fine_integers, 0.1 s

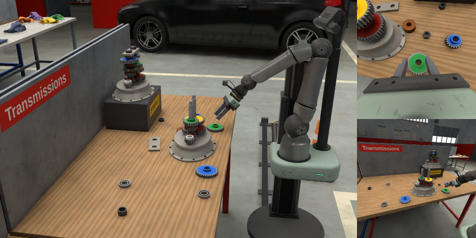R 30 -387 79, 16 -65 -74, -97 -23 -1, 48. Camera 1920 -252 863, -91 -16 -39, -17 99 -2
3022,-38693,7945,20254,-16054,7863,4785

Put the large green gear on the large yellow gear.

2717,-38821,7164,20235,-16049,7794,4785
